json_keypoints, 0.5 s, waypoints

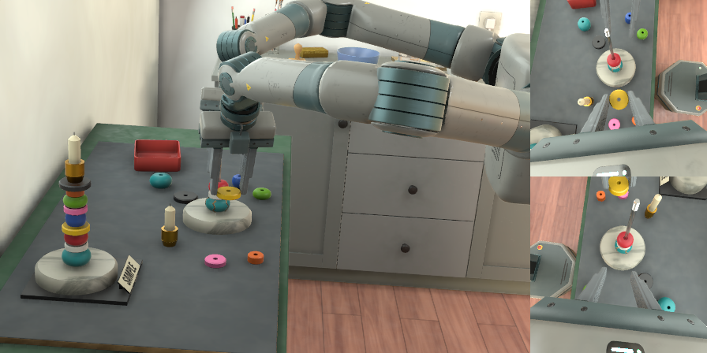R 676 23 93, 0 39 -92, 100 -1 -1, 56. L 649 220 132, 11 -38 -92, -96 -28 0, 45. Camera 487 1752 743, 6 -93 -36, -99 -8 6
{"right": {"points": [676.7, -24.4, 203.9, 638.2, 22.9, 93.7, 714.6, 22.3, 93.3]}, "left": {"points": [636.6, 264.6, 242.9, 618.3, 210.7, 132.4, 680.6, 228.5, 132.4]}}

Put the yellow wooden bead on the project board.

{"right": {"points": [680.8, 60.9, 203.9, 641.6, 108.5, 93.6, 720.9, 107.9, 93.7]}, "left": {"points": [629.3, 284.6, 144.0, 614.0, 231.5, 33.5, 670.6, 247.8, 33.5]}}
